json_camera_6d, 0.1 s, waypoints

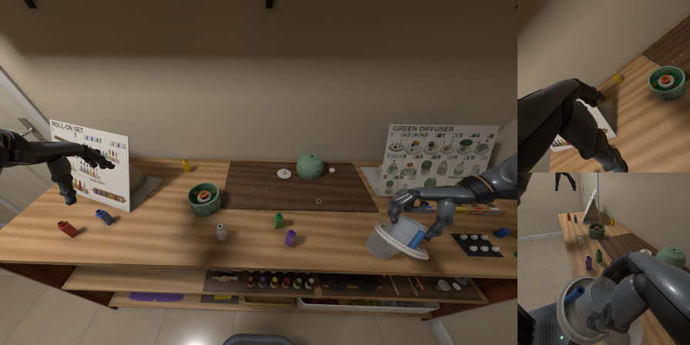R 383 134 447, -38 89 24, -75 -45 49, 54, tips 17 10 124, 27 81 125, 6 81 125, -14 43 57. L -417 19 436, -1 73 68, -3 68 -73, 96, tips 17 13 122, 29 -106 123, 6 -107 125, -18 -107 121. Base. Head 2 43. Camera 603, 0 -73 -68
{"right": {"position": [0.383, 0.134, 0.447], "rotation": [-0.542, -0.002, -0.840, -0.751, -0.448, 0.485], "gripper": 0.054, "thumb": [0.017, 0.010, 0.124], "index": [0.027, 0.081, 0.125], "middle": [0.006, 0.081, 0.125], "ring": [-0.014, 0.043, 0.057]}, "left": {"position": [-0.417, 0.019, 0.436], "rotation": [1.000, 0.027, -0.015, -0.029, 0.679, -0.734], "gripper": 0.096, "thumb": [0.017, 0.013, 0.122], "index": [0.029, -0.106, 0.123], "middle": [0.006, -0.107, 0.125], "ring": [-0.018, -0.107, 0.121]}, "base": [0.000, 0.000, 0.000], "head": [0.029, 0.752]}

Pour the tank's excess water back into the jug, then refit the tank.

{"right": {"position": [0.383, 0.133, 0.447], "rotation": [-0.550, 0.017, -0.835, -0.751, -0.449, 0.485], "gripper": 0.039, "thumb": [0.019, 0.035, 0.120], "index": [0.026, 0.069, 0.123], "middle": [0.006, 0.067, 0.122], "ring": [-0.013, 0.041, 0.058]}, "left": {"position": [-0.417, 0.019, 0.436], "rotation": [1.000, 0.020, -0.022, -0.029, 0.682, -0.730], "gripper": 0.096, "thumb": [0.017, 0.013, 0.122], "index": [0.029, -0.106, 0.123], "middle": [0.006, -0.107, 0.125], "ring": [-0.018, -0.107, 0.121]}, "base": [0.000, 0.000, -0.001], "head": [0.022, 0.751]}
